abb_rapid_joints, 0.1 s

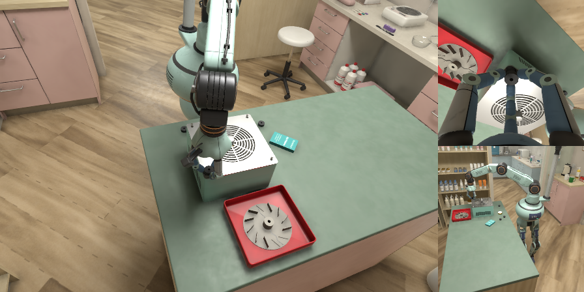R joints 112 59 53 4 70 153, -252 -628 1005, -1 0 -100, -7 100 0, 24, tips 0 -20 146, 17 11 147, -17 9 146. Torso joints 318. Base. Camera -414 -1019 1560, 29 61 -74, 93 -35 7
MoveAbsJ [111.6,58.7,52.8,3.9,70.0,153.2], vmax, fine, tool0;
g_MoveTo 24.0;
Set_thumb [0.0,-19.8,146.1];
Set_index [17.0,11.4,146.8];
Set_middle [-17.3,9.4,146.4];
Set_torso [318.0];
Set_base [0.0,0.0,0.0];

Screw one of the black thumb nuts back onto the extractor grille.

MoveAbsJ [111.7,58.9,52.3,4.3,70.5,126.0], vmax, fine, tool0;
g_MoveTo 30.2;
Set_thumb [0.0,-23.3,146.2];
Set_index [20.1,13.0,146.8];
Set_middle [-19.0,10.6,146.3];
